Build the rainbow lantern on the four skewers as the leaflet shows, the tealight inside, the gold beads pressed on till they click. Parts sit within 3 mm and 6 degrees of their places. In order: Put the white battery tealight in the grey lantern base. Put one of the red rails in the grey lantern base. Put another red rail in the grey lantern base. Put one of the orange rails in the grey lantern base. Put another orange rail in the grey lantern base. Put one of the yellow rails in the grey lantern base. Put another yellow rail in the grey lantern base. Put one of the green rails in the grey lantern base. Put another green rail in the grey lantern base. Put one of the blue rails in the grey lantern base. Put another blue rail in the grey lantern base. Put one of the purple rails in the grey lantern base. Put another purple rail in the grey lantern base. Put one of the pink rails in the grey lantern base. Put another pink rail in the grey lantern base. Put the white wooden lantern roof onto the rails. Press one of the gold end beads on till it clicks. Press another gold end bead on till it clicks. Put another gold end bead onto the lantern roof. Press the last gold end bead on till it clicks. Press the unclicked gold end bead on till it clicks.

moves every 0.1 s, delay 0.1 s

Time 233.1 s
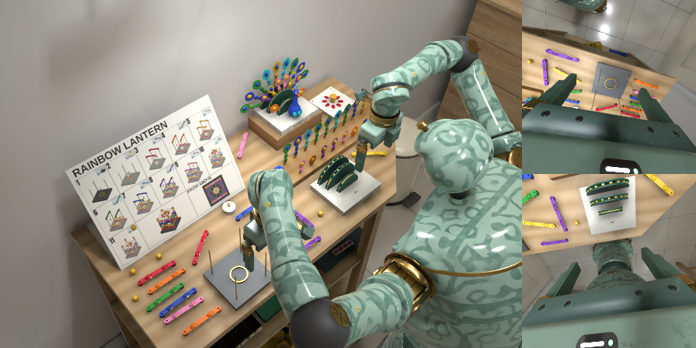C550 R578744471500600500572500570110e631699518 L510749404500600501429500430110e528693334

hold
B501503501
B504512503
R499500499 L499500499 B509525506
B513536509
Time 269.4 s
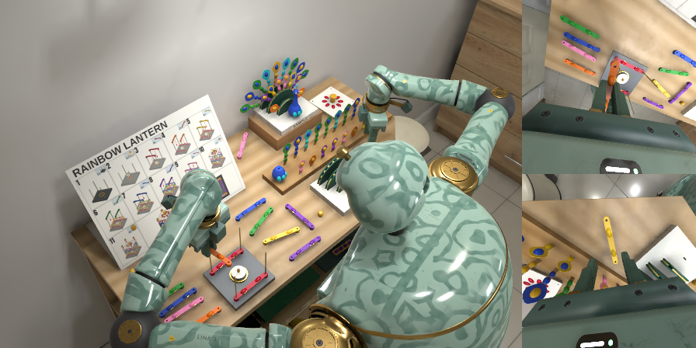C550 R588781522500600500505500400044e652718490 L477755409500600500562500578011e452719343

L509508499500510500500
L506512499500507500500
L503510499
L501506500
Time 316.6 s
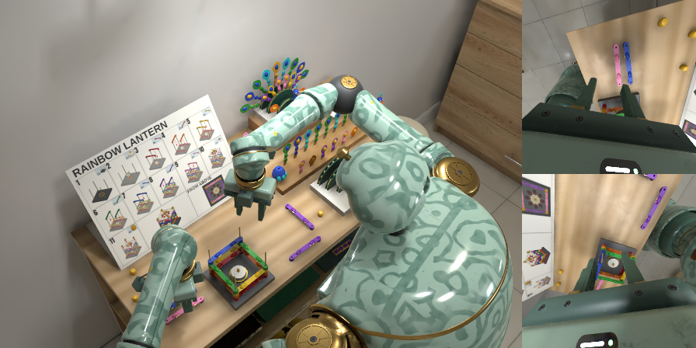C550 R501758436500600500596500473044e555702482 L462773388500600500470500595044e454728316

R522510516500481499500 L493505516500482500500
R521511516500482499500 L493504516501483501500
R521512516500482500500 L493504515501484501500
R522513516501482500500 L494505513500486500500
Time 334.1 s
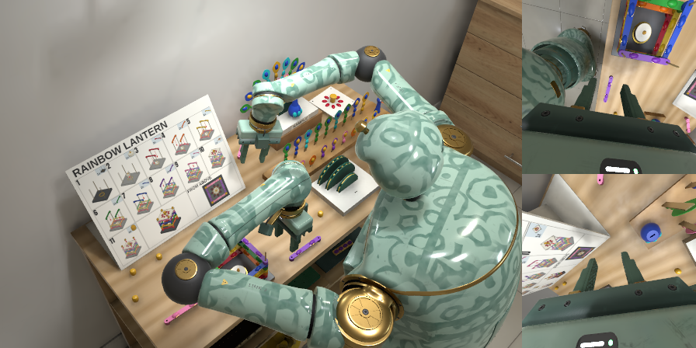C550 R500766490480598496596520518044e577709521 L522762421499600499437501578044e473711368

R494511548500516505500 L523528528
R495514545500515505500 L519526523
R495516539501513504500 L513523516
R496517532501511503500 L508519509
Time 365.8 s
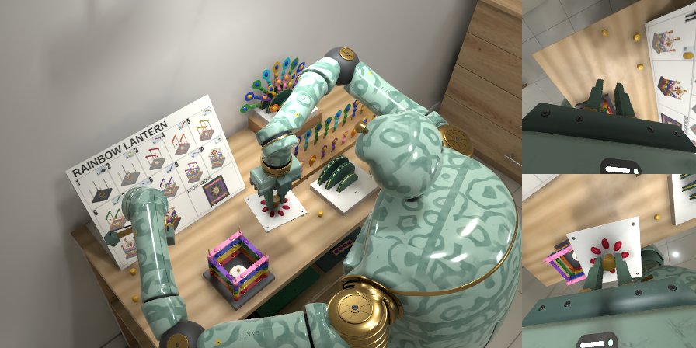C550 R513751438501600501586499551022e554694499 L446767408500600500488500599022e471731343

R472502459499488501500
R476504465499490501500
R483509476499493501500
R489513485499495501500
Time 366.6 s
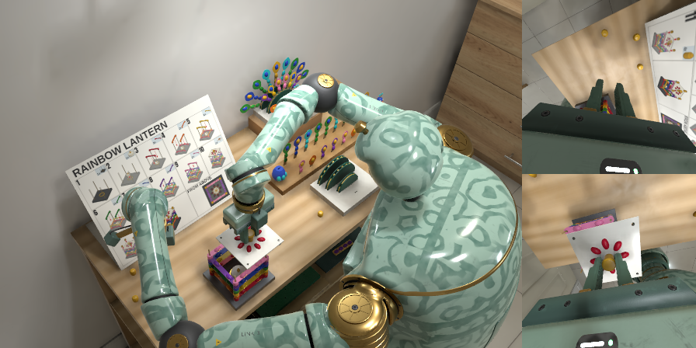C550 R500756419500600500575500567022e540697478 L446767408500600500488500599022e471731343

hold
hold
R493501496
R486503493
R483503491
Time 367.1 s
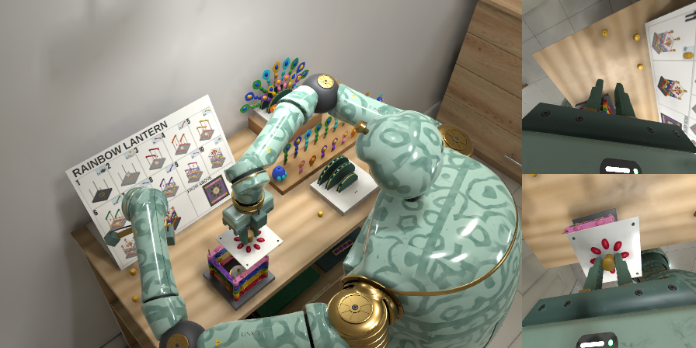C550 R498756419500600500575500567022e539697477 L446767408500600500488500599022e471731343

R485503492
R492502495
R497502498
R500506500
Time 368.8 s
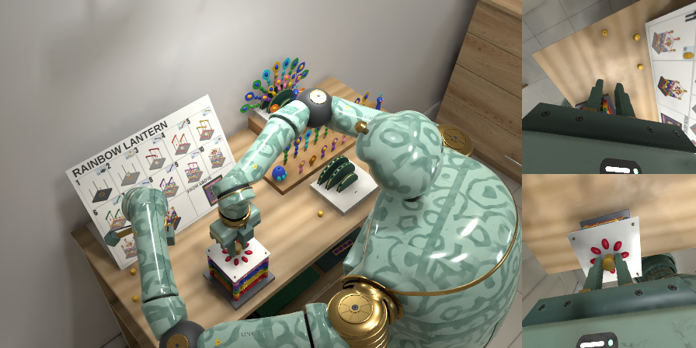C550 R492765416500600500575500567022e536702471 L446767408500600500488500599022e471731343

hold
hold
hold
hold
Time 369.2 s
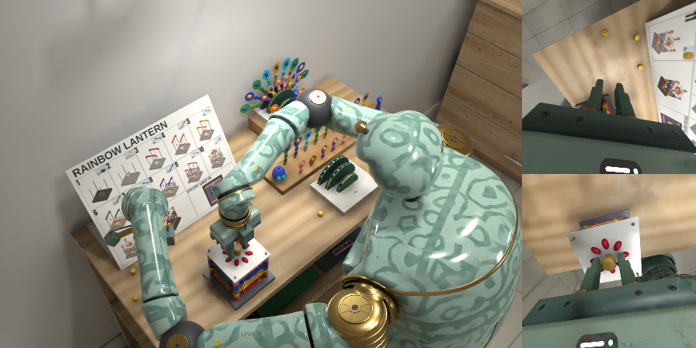C550 R492765416500600500574500567036e536703471 L446767408500600500488500599022e471731343

hold
hold
R501486500 L497504510500502500500
R502474501 L493509521500504500516
R507472507 L491512531500505500500
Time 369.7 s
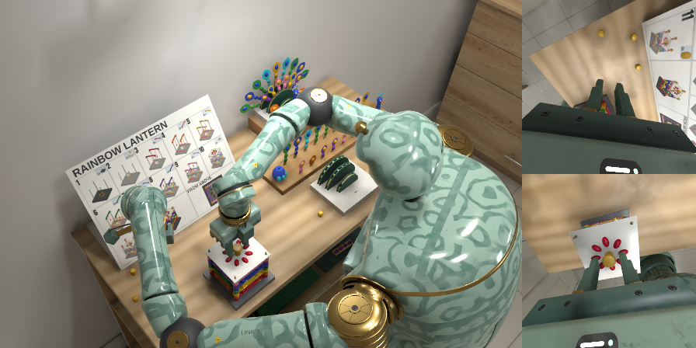C550 R492761416500600500575500567036e537701471 L445769411500600500490500600022e471732345

R514478515e509488518 L489515536500506500500
R524488525500499500500e513495532 L489515533500506501500
R531498532 L491515527500505501500
R533506534 L494515519500504501500
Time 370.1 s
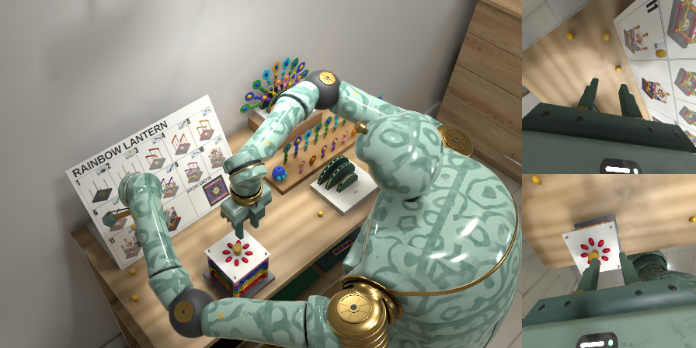C550 R500754424499600500574500567036e541696480 L440775425501600500499500600038e473735361

R533511534500499499500 L497514512
R533513534 L499510505501501501500
R533514534 L500505502
R533514534501499500500 L500501500
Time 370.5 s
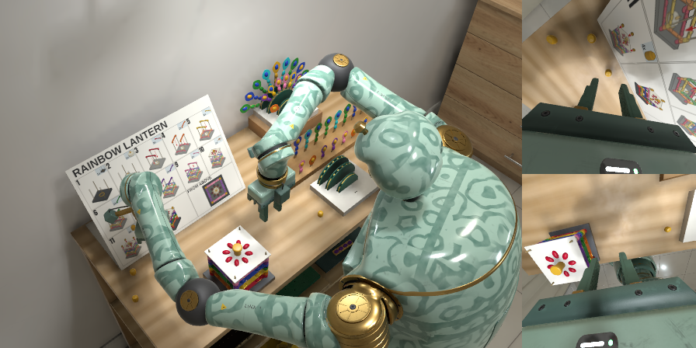C550 R514758439500600499573501568036e551698498 L439781430500600500502500600038e475738368

R534514535
R533514535
R531514532
R525511525500499499500
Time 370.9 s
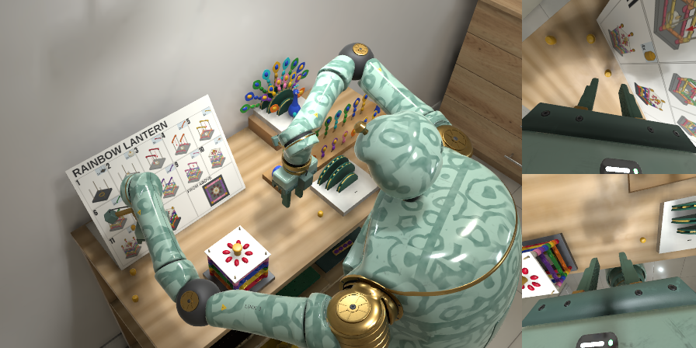C550 R529765454499600500573501569036e565701512 L439781430500600500502500600038e475738368

R518508518
R510504509
hold
hold
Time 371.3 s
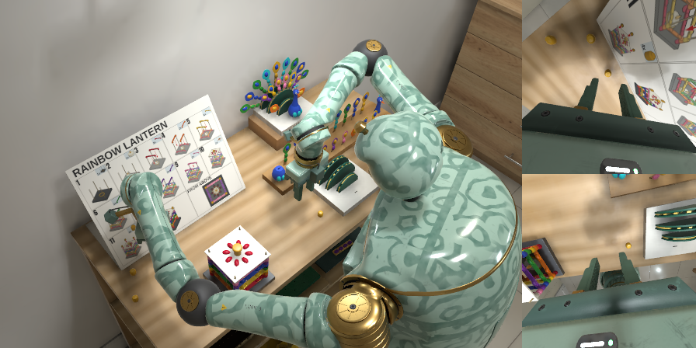C550 R535768460500600499572501569036e575703519 L439781430500600500502500600038e475738368

hold
L499518498500500500492
L499535497
L499534498
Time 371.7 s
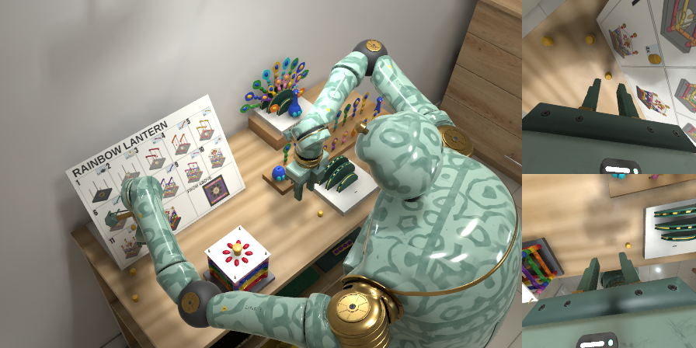C550 R535767460500600500572500569036e575703519 L439787429500600500502500600030e476740368

L500524499
L501514500
L501506500
hold
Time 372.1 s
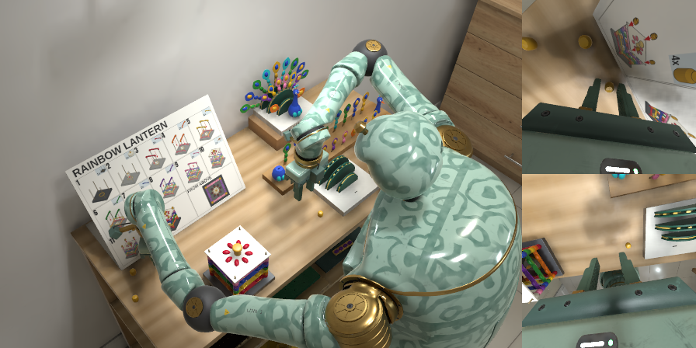C550 R535767460500600500572500569036e575703519 L438796429500600500502500600030e478745368

hold
hold
L500500500500500500470
hold
L501499500
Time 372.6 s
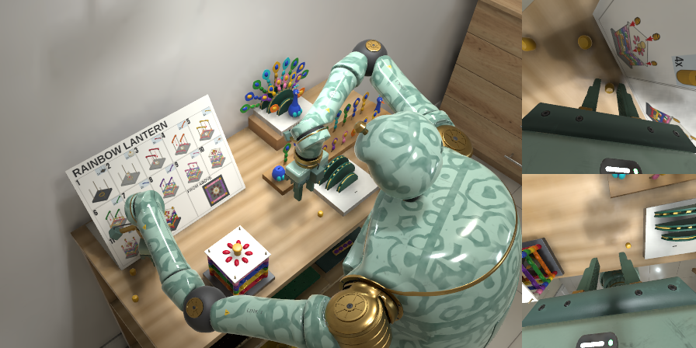C550 R535768460500600500572500569036e575703519 L438797429500600500502500600017e478746368

hold
hold
hold
R511507503 L502486500
R522515507501500500503 L506473500500501500500
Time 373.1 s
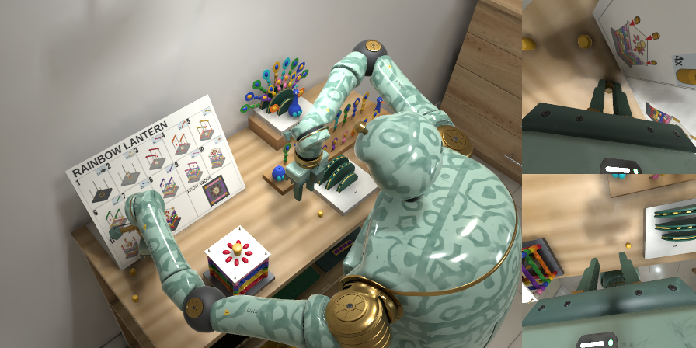C550 R535768460500600500572500569036e575703519 L438797429500600500502500600015e478746368

R527519508 L518466501500504500500
R527521507 L529465501500507500500
R520520505 L536467500499508499500
R512518504 L539468501499509499500
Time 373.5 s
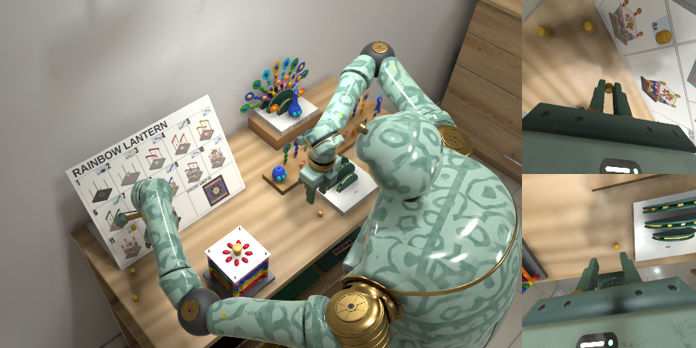C550 R546776463500600500572500569039e582707523 L446783429499600501508499600015e475742364

R505512502 L540468501499509499500
R502506500 L540468501499509499500
L540468501500509499500
L541470501500509499500
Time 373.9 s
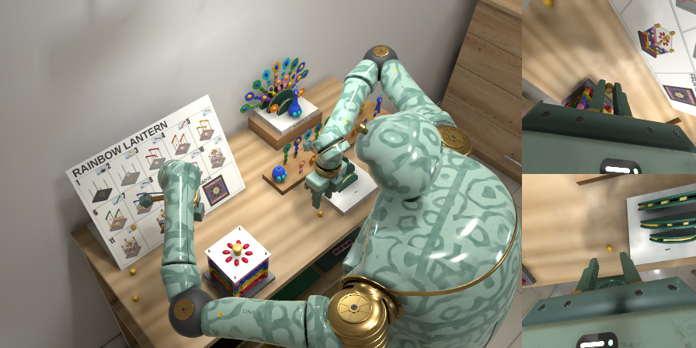C550 R549781464500600500572500569039e584711524 L463769430499600500521500598015e473733361

L543474502499509499500
L543479502499509499500
L541487502500509499500
L536495501500508499500
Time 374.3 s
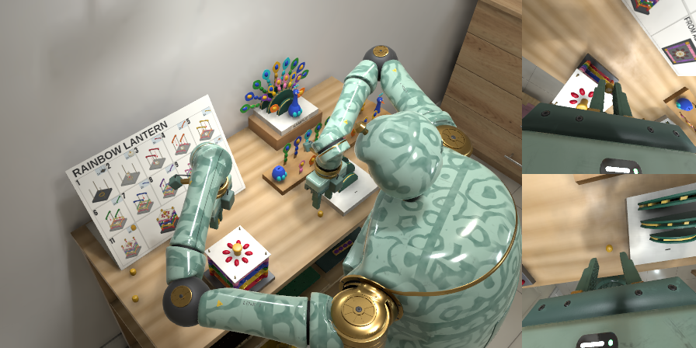C550 R549781464500600500572500569039e584711524 L481758431499600500534501594015e471723362

L526504501500506499500
L517510501500504499500
L509509500
L503505500
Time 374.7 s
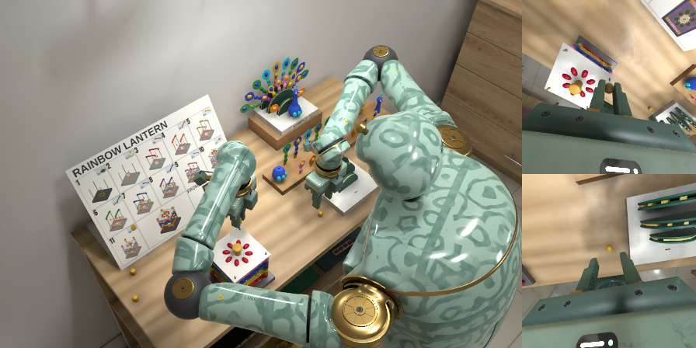C550 R549781464500600500572500569039e584711524 L492759431500600500543500590015e472723365

L501502500
hold
hold
L498503500e501507500
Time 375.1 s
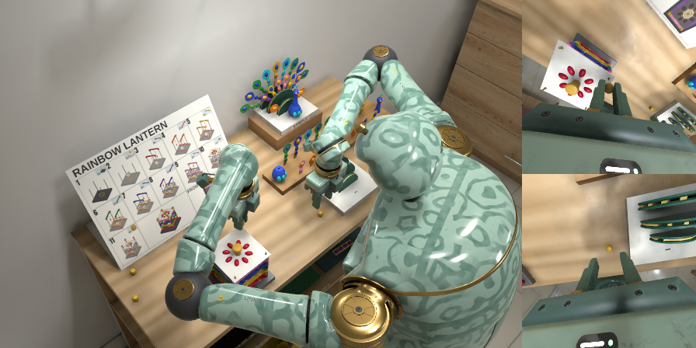C550 R549781464500600500572500569039e584711524 L493761431500600500543500590015e472724365

L496505501
L497504501
L500504500
L501508499
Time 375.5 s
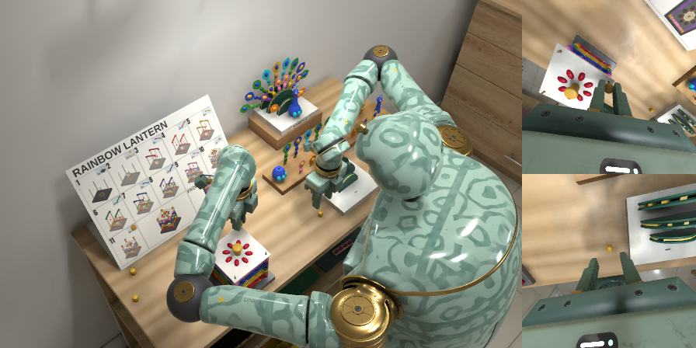C550 R549781464500600500572500569039e584711524 L492762432500600500543500590015e473727365

L500512499
L500509500
hold
hold
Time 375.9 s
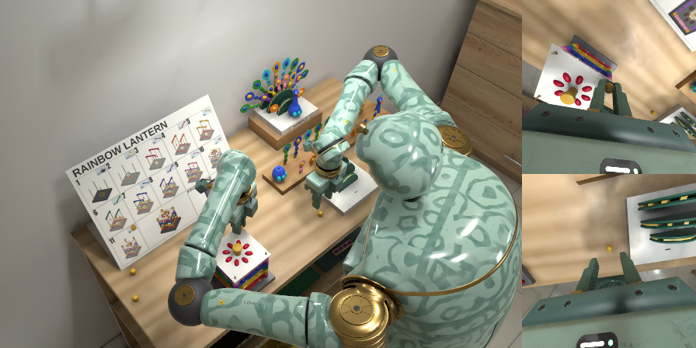C550 R549781464500600500572500569039e584711524 L492766432500600500543500590015e473730365

hold
L501501500500500500510
L501501500500500500509
hold
hold
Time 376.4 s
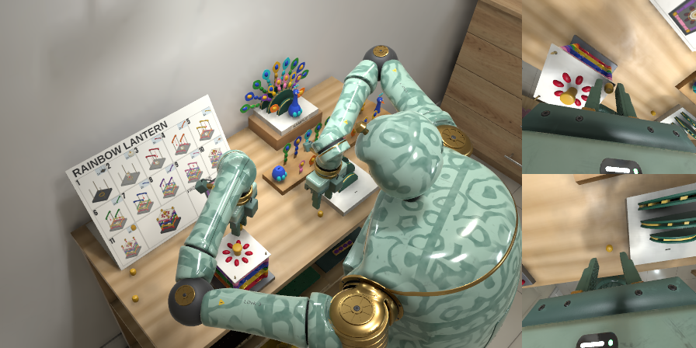C550 R549781464500600500572500569039e584711524 L492766432500600500543500590025e473730365

L501494499
L501485499
L501483499
hold
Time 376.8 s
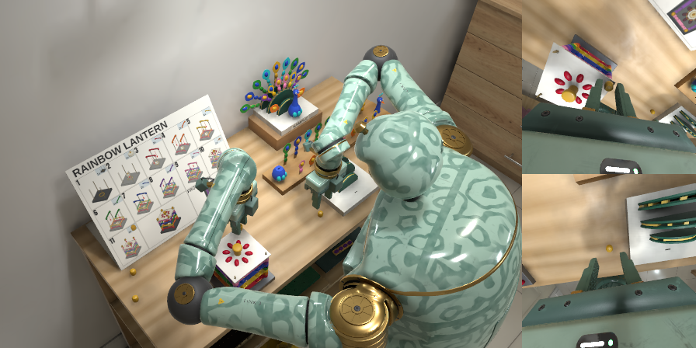C550 R549781464500600500572500569039e584711524 L492763432500600500543500590024e473728365

hold
L500500500
hold
L501499500500500500476
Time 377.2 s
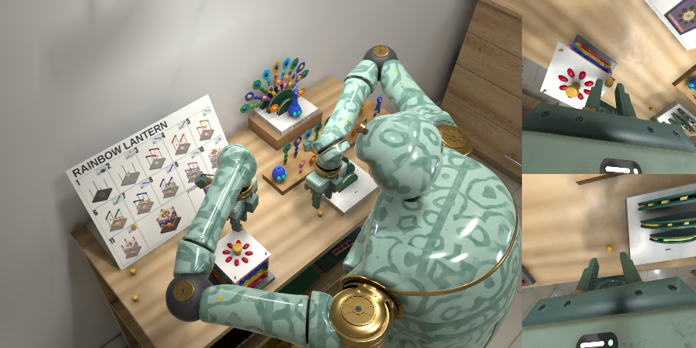C550 R549781464500600500572500569039e584711524 L492761432500600500543500590024e472726365

hold
hold
hold
R501510500500500500491 L500501499
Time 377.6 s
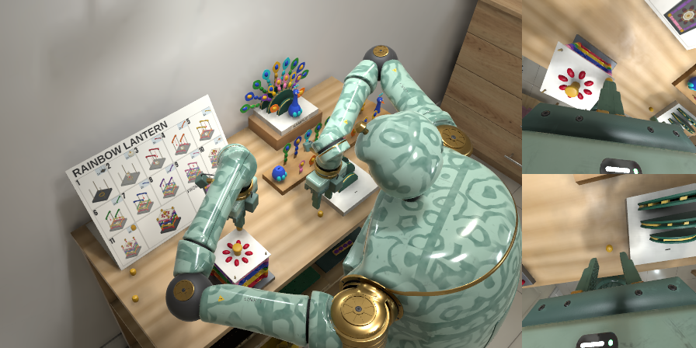C550 R549781464500600500572500569039e584711524 L492761432500600500543500590000e472726365

R501527500 L500505499
R501535499 L500507500
R501530499 L500508500
R500520500 L500511500
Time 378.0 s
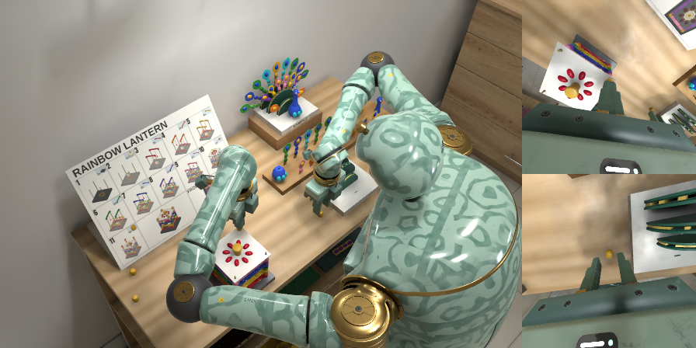C550 R549791464501600500572500569030e583716524 L492762431500600500543500590000e472726365

R500510501 L500513500
R499504501 L500515500
hold
hold
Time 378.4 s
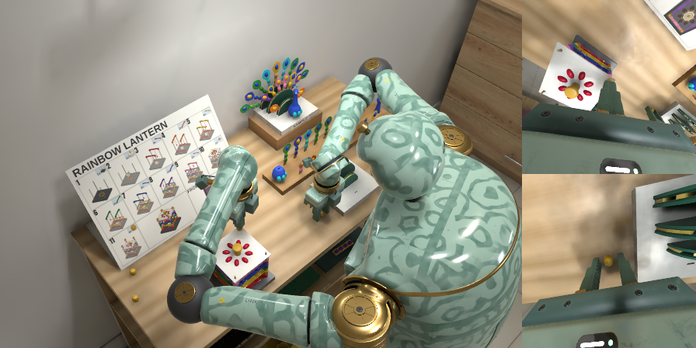C550 R550797464500600500572500569030e582720524 L492762431499600501543500590000e472727365

R499500500500500500470
hold
hold
hold
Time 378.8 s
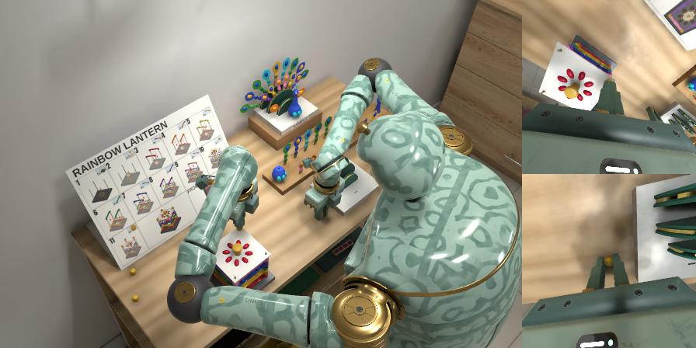C550 R550797464500600500572500569015e582720524 L492762431499600501543500590000e472727365

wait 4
R498500502
hold
hold
R499500500
hold
R499498500 L500513500
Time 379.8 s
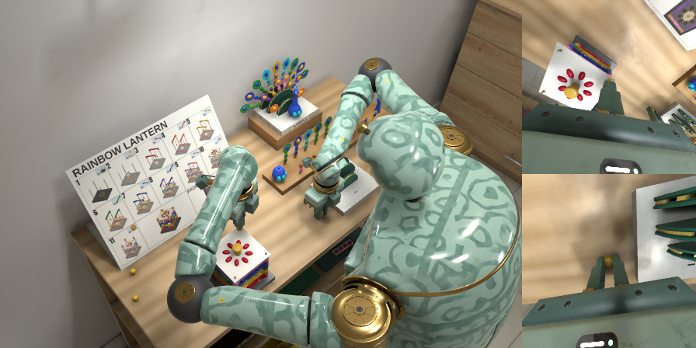C550 R549797464500600500572500569015e582720524 L492762432499600501543500590000e472727365

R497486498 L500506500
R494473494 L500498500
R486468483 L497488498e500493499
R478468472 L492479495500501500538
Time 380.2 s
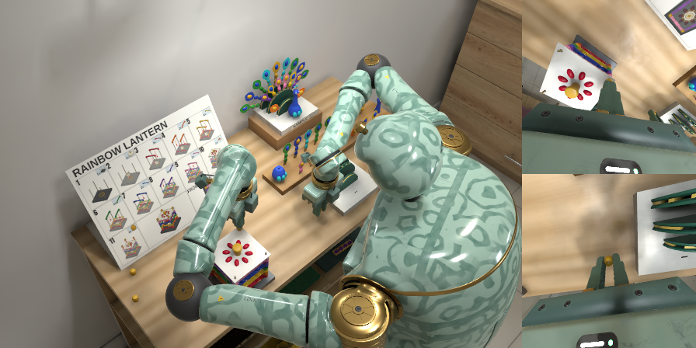C550 R547789462500600500572500569015e581717523 L492761432500600499543500590000e472726365

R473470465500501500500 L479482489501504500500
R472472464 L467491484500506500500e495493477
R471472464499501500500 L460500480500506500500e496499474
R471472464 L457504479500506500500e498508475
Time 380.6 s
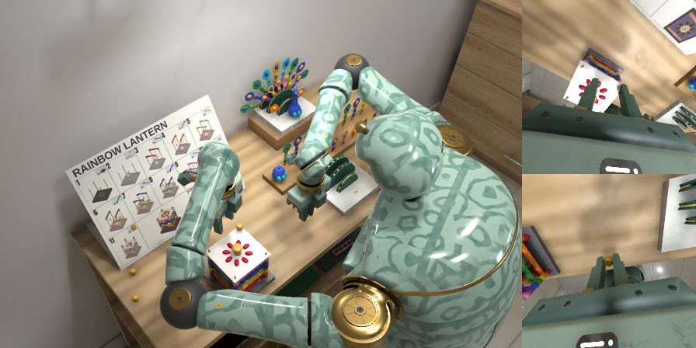C550 R535776447500600501573499568016e565710514 L481755426500600500549500587038e471721359

R472473463e470490469 L457509478500507500500e499511477
R472473464499501500500 L458514478500507501500e500512479
R471473464 L458517479500507501500e501516483
R472475465 L459519480500507501500
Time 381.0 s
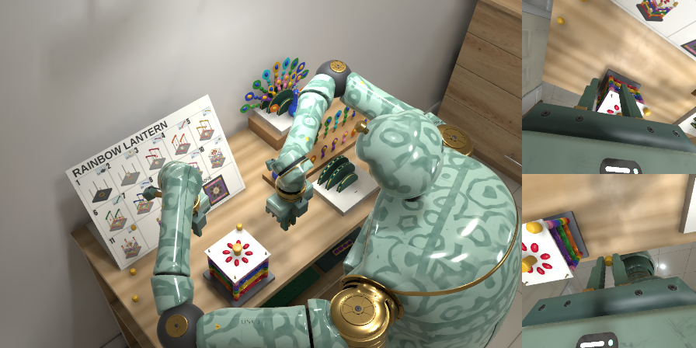C550 R522764432501600500574499567015e551704499 L462760417500600500558500582038e470725349

R474483467 L460520480500506501500
R477491471500501501500 L460520480500506501500
R483502479 L460519481500506501500
R489511486 L461519481500506501500
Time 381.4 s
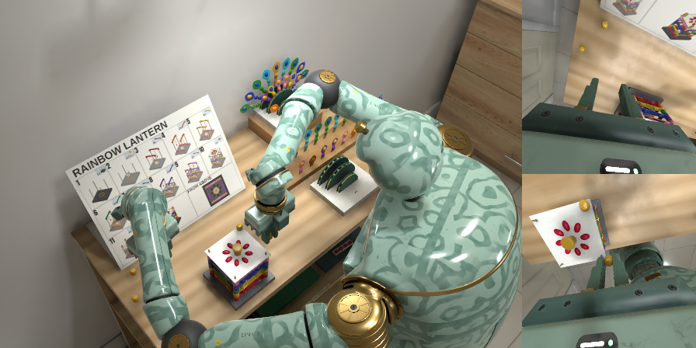C550 R510757418500600501575499567015e542699484 L444769407500600500566500576038e472734344

R494511494 L467519484500506501500
R498506499 L473517487500505501500
L481516492500503501500
L489515496
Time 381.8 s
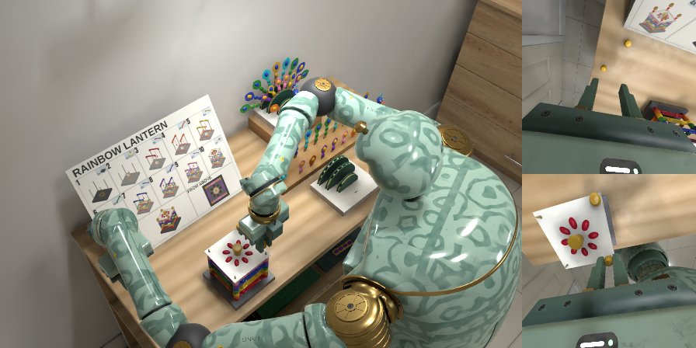C550 R508761416500600500575500567015e540701479 L430777400501600500571500570038e473740345

R501500500 L495511498
L499505500
hold
hold
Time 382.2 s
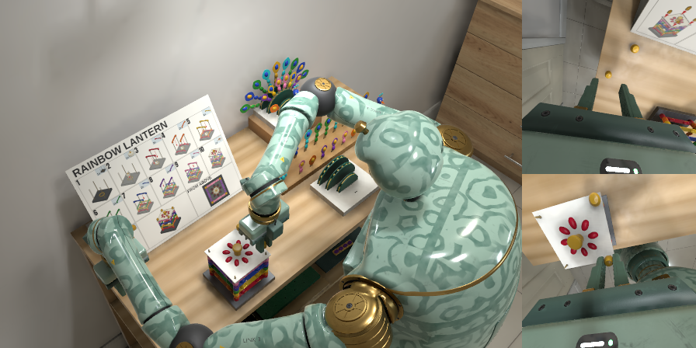C550 R508761416500600500575500567015e540701480 L428781400500600500572500570038e474743346

hold
hold
L501500500500501500500
R501500500
R502500499 L500500500500500500500
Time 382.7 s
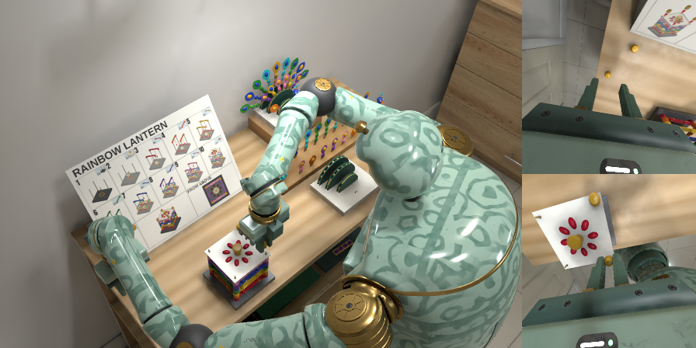C550 R508761416500600500575500567015e540701480 L428781400500600500572500569038e474743346

hold
hold
hold
R503502497
R506505495
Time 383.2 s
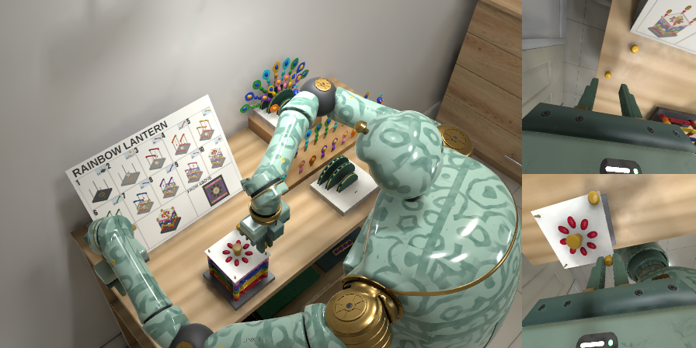C550 R508761415500600500575500567015e540701480 L428781400500600500572500569038e474743347

R505504496
R502504498
R501508500
R500512500
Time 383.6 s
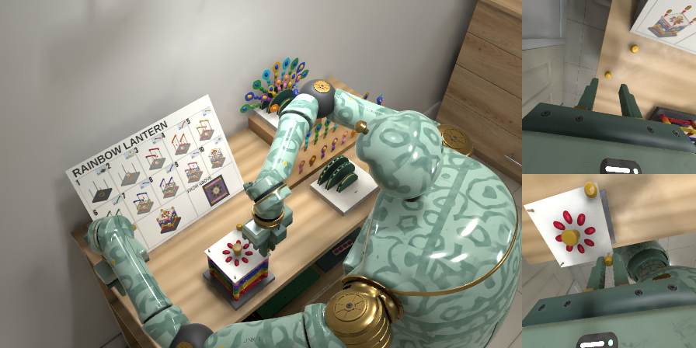C550 R510763414500600500575500567015e539702479 L428781400500600500572500569038e474743347

R500509500
hold
hold
hold
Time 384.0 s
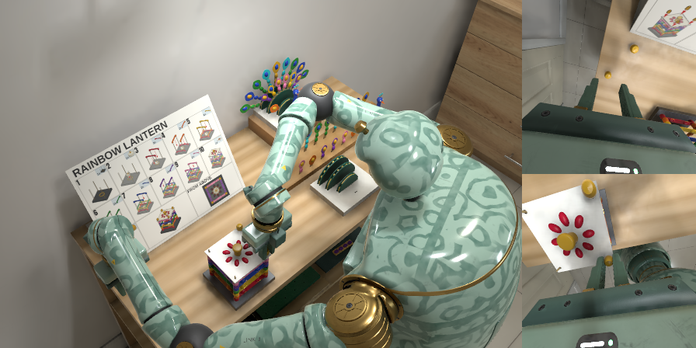C550 R510766414500600500575500567015e539704479 L428781400500600500572500569038e474743347

R501501499500500500510
R501501499500500500509
hold
R501499500
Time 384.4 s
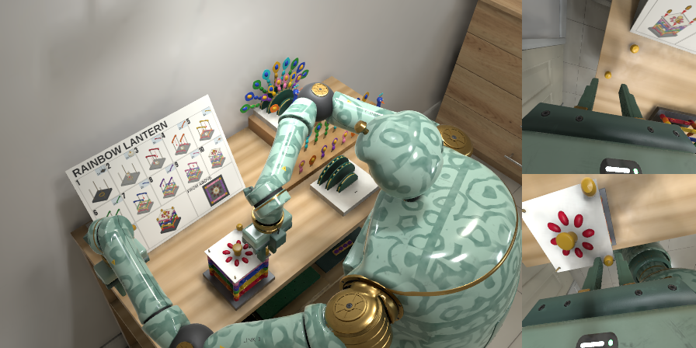C550 R510767414500600500575500567024e539705479 L428781400500600500572500569038e474743347

R501494501
R500485501
R499484501
R500491500
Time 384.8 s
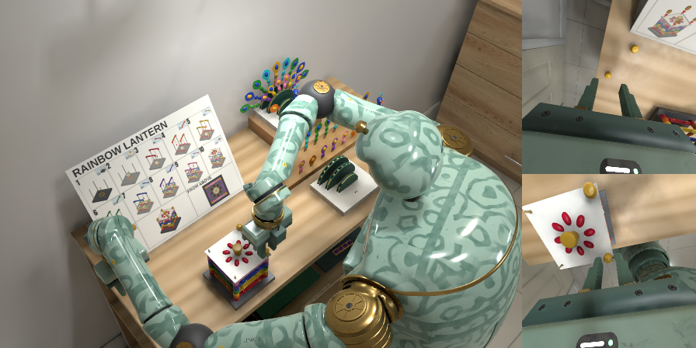C550 R510763414500600500575500567024e539703479 L428781400500600500572500569038e474743347

hold
hold
R501500500500500500476
hold
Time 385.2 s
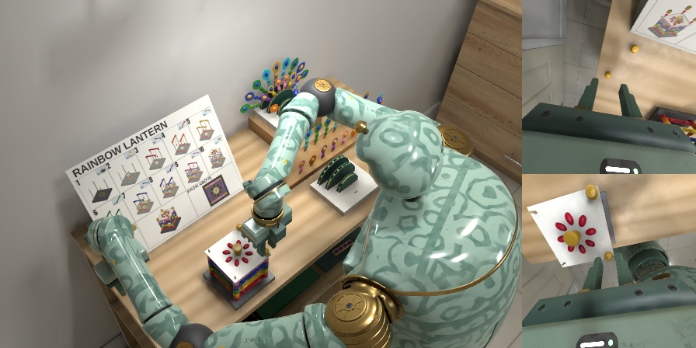C550 R509762414500600500575500567021e539701479 L428781400500600500572500569038e474743347

hold
R500499500
R500500500 L501502500500500500492
R500503500 L500517498
R501506500 L500533497
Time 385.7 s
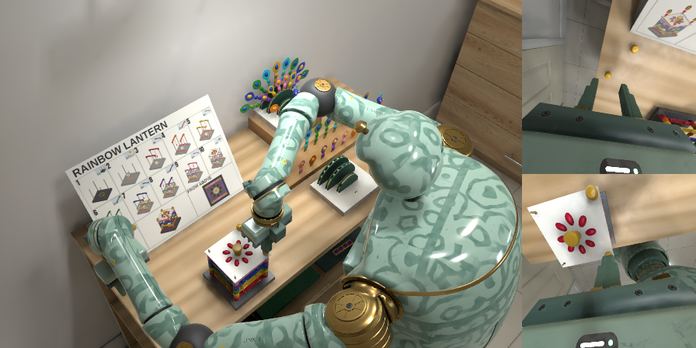C550 R509762414500600500575500567000e539701479 L428782400500600500572500569036e474743347

R500507500 L500533498
R500509500 L500524500
R500511500 L500514500
R500513500 L500508500
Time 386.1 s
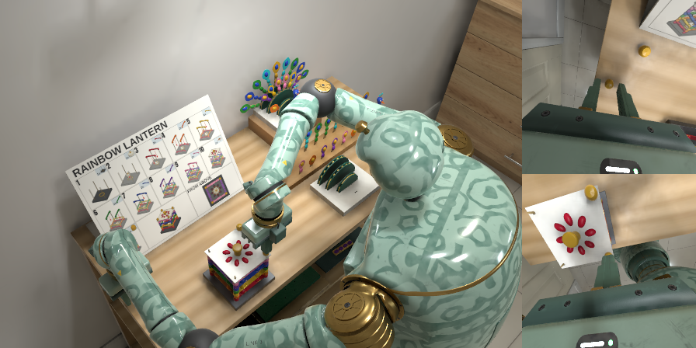C550 R509763415499600500575500566000e539702479 L428794399500600500572500569030e477750347

R500514500
hold
hold
L499500499500500500470
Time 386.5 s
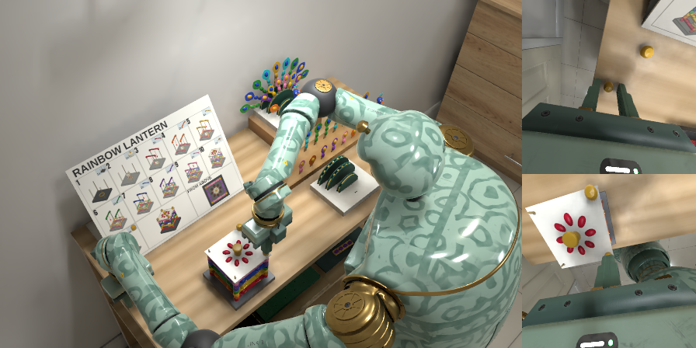C550 R509763414499600500575501566000e539702479 L428796399500600500572500569030e477751347

hold
L499500500
hold
hold
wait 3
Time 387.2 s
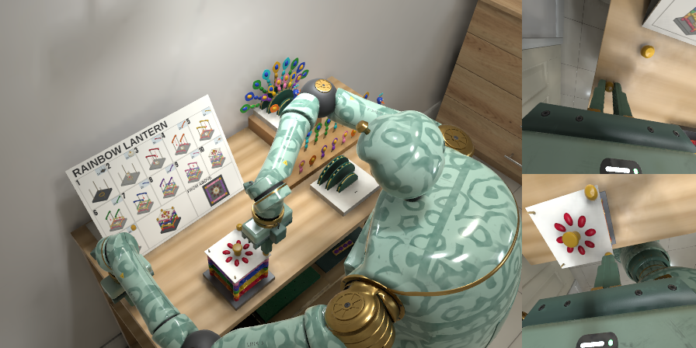C550 R509763414499600500575501566000e539702479 L428796399500600500572500569015e477751347

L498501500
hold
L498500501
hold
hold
